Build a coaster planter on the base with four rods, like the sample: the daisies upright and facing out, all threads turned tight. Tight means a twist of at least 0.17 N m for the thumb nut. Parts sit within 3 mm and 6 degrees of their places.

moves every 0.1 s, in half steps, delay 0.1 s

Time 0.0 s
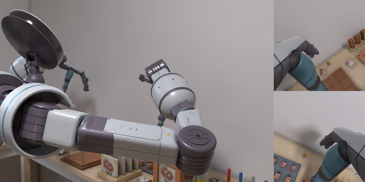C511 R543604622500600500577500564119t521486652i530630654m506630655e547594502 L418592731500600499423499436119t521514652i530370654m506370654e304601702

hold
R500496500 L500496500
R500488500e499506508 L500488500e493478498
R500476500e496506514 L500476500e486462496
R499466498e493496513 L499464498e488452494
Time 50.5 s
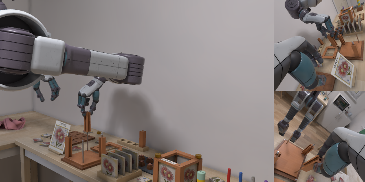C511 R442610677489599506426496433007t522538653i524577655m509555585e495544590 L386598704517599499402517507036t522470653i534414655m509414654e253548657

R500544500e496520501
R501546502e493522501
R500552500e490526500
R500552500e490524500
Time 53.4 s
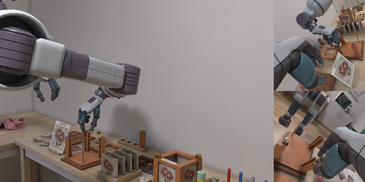C511 R443629677488599507425495434015t522533653i523582655m509555590e491554591 L386598704517599499402517507036t522470653i534414655m509414654e253548656

R548444506502538499500e550476460
R585480507502564499500m500499502e566494432
R607502507501580502500e574506416
R615502511503586500500e572502410
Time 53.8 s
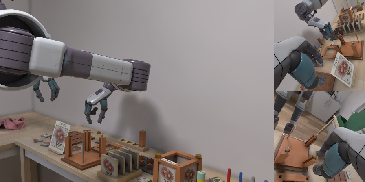C511 R455620678492599510408497462014t521533653i523582655m508554592e501549583 L386598704517599498402517507036t522470653i534414655m509414654e253548657

R615504511502588499500e566500410
R611504512503588498500e559494413
R612502513502588496500e551486419
R612504516502588496500e541480432
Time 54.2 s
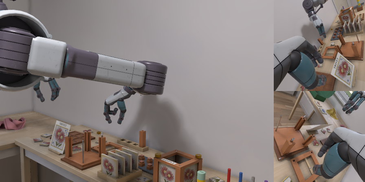C511 R479621681502599513403499525014t521533653i523582655m509554593e514549565 L386598704517599499402517507036t522470653i534414655m509414654e253548656

R609516526502576499500e523486461
R606528541502560499500e505496493
R595540555502538499500e481516530
R578550563502518499500e462532555
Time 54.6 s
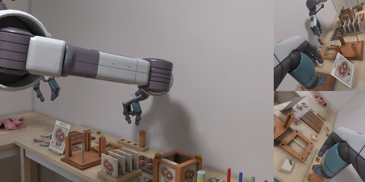C511 R500623686508599509425500566014t521533653i523582655m509554593e519545558 L386598704517599499402517507036t522470653i534414655m509414654e253548656

R551554552
R528560529502502496500
R513552513502502496500
R505540503
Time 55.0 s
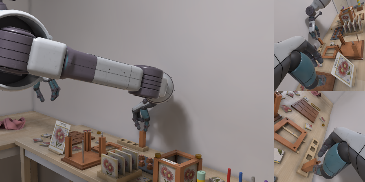C511 R512635697509599509431500572014t521533653i523582655m509554593e511553568 L386598704517599498402517507036t522470653i534414655m509414654e253548657

R500526500
hold
hold
hold
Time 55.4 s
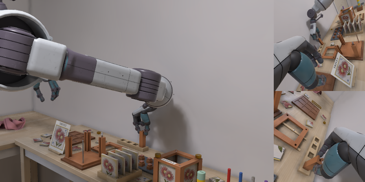C511 R512639697510599510431500572014t521533653i523582655m509554593e509556569 L386598704517599499402517507036t522470653i534414655m509414654e253548656

Rt500502500i500498500
Rt500505500i501495500
hold
Rt500505500i501495500
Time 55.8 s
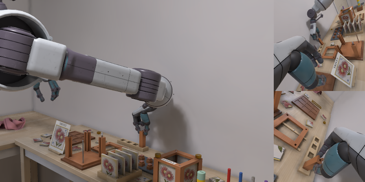C511 R512639697510599509431500572010t522536653i523579655m509554593e509556569 L386598704517599499402517507036t522470653i534414655m509414654e253548657

Rt500505499i500495499
Rt501515495i502485495m500500497
R500496500t502520493i503480493m500499496
R500478500t501515495i502485495
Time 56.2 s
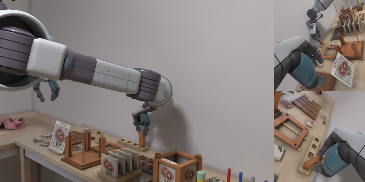C511 R512639697510599509431500572006t521539653i524576654m509554591e509556569 L386598704517599499402517507036t522470653i534414655m509414654e253548657

R499454498t501509497i501491497m500500496e514468492
R492428493t501509498m500500496e525452483
R482414484m500500496e533446471
R456418463t502512497i502488497m500500496e543446451
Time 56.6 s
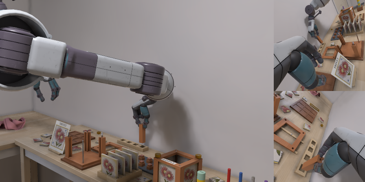C511 R511628696510599510431500572006t521539653i524576654m509554586e513550567 L386598704517599499402517507036t522470653i534414655m509414654e253548656

R435422444498498501500t502513496i502488496m500500496e546444436
R422426434498496501500t502516495i502485495m500500496e544444433
R418428432t502518494i503483494m500500496e537444437
R415440427500498503500t502520494i503481493m500501497e530448441
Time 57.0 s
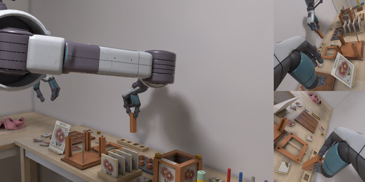C511 R497611684511599510430501571005t521540652i524576654m509554582e522538555 L386598704517599498402517507036t522470653i534414655m509414654e253548656

R413448426500498503500t503522493i504478492e525452445
R410462421t503524492i504476491m500502499e520458448
R404478417498498501500e517466454
R406488416498498501500e513470459
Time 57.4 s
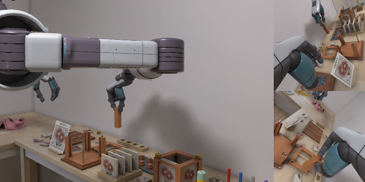C511 R478602668510599510429500571005t521540652i524576654m509555579e528527543 L386598704517599498402517507036t522470653i534414655m509414654e253548657

R405498415e510478464
R403502416e509482470
R404500417e506486475
R407502418t504523492i504478492e505494481
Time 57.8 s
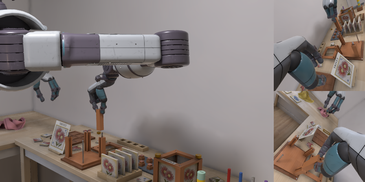C511 R458601650510599510429500570005t521540652i524576654m509556579e530521535 L386598704517599498402517507036t522470653i534414655m509414654e253548657

R416502426e504500486
R442520449e503516495
R473534475t503522493e500524500
R492526493
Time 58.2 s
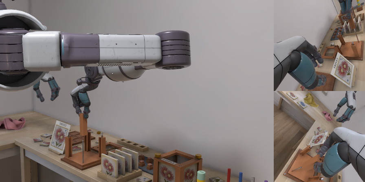C511 R443603636510599510429500570005t522540652i524576654m509556579e531522532 L386598704517599499402517507036t522470653i534414655m509414654e253548657

R500510500t503516495i502484494m500500499
Rt502509498i501491498
Rt502508498i501492498
R500500500501500502500i501491498
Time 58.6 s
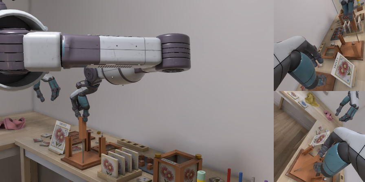C511 R443606636510599509429500570006t522540653i524576654m509556578e531524532 L386598704517599499402517507036t522470653i534414655m509414654e253548657

R500506500502506503500
R503514500504514502500
R504516499504514502500
R503514498503508500500
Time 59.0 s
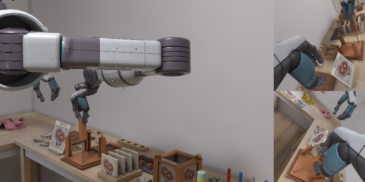C511 R443607636509599511433498575006t522539653i524577655m509556578e531527531 L386598704517599499402517507036t522470653i534414655m509414654e253548657

R502512499t501507498i501492497
R499512498
R500510500i501492498m500500501
R500504500t501509498i501491498
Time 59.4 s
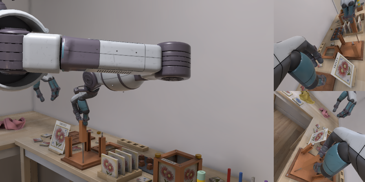C511 R443610636509599511435497576007t522539653i524576654m509556578e531530529 L386598704517599499402517507036t522470653i534414655m509414654e253548657

Rt502512497i502489497
Rt502511497
R500502500t501510497i501490497
R500514500500498500500
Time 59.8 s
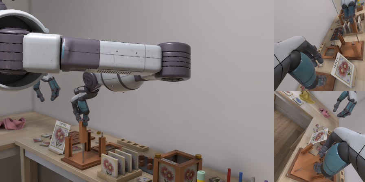C511 R443610636509599511435497576006t522539653i524576654m509556579e531531529 L386598704517599499402517507036t522470653i534414655m509414654e253548657

R498530501
R498542501498498501500
R500548500e497526505
R500550500e497528502
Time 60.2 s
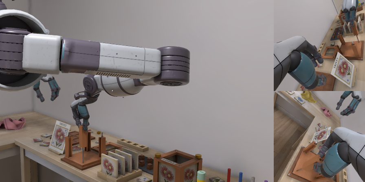C511 R443617636509599511434498575006t522539653i524576654m509556579e531534530 L386598704517599499402517507036t522470653i534414655m509414654e253548657

R500552500e496532501
R500552500e496536501
R500548500e496534501
R499544498e494532499
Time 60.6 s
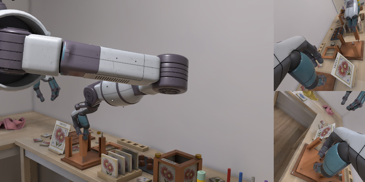C511 R443628636508599511434497575006t522539653i524576654m509556579e530541531 L386598704517599499402517507036t522470653i534414655m509414654e253548657

R500536500502500499500t502511497i502489497e494524499
R499528498t502510497i501491497
R499520498
R500508500t502510498
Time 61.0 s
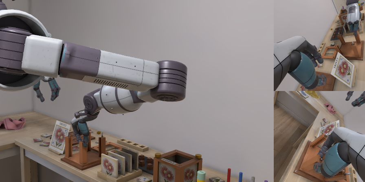C511 R443636636509599511434497575006t522539652i524576654m509556579e529546531 L386598704517599499402517507036t522470653i534414655m509414654e253548657

Ri502490497
Rt502513497i502487496
Rt502512497i502488497
Rt501509498i501491498
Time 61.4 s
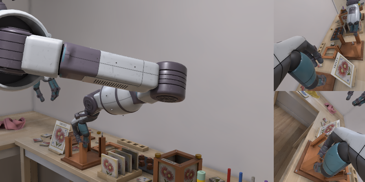C511 R443636636509599511434497575006t522539653i524576654m509556579e528547531 L386598704517599499402517507036t522470653i534414655m509414654e253548657

Rt500503499i500497499
Rt500499500i500501500
hold
Rt500499500i500501500
hold
Rt501498500i500502500
Rt501498500
hold
Rt500498500m500499505
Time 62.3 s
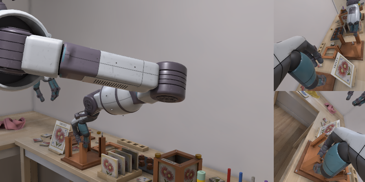C511 R443636636509599511434497575012t522536653i524580655m509556579e528547531 L386598704517599499402517507036t522470653i534414655m509414654e253548657

R500498500i500501500m500498509
R500484500i499502500m500498509
R500464500m499500507
R500444500m499501505
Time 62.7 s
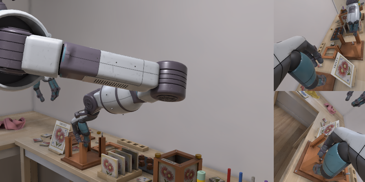C511 R443634636509599511434497575013t522534653i523582655m509554588e529547531 L386598704517599499402517507036t522470653i534414655m509414654e253548657

R499434498m500500503
R499442498m500500503
R498454501
R501476502
